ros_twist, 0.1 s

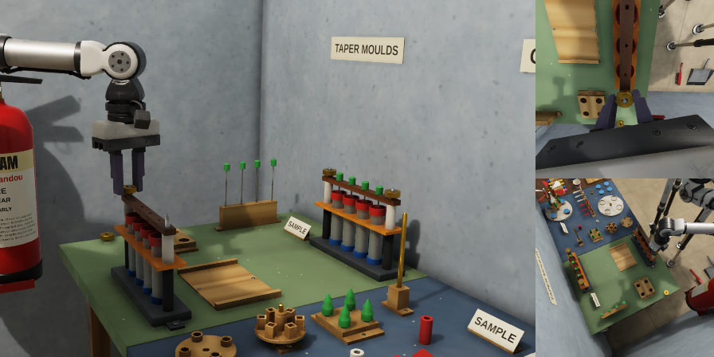R 614 1 973, 0 0 -100, -96 30 0, 29. Base. Camera -181 -710 1237, 86 46 -23, 48 -88 3

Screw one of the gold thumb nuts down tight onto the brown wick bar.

twist: {linear: {x: 0.003, y: 0.003, z: 0.005}, angular: {x: 0.00, y: 0.00, z: -2.05}}
gripper: {position: 0.019}
cmd_vel: {linear: {x: 0.000, y: 0.000}, angular: {z: 0.00}}
